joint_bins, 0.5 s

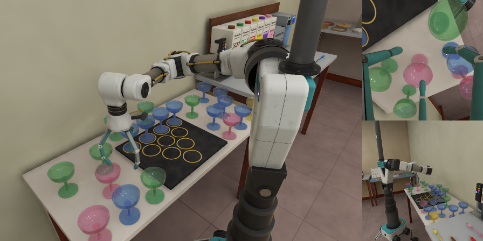R joints 73 31 -79 121 76 -100 -2, 477 -28 165, 0 0 -100, 0 100 0, 99, tips 0 -56 200, 48 28 200, -48 28 200. Torso joints 345. Base. Camera 137 582 771, 18 -82 -55, -98 -22 0

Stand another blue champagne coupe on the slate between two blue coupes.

136 88 107 117 126 137 161 145 128 128 128 128 128 128 128 128 128 129 128 128 128
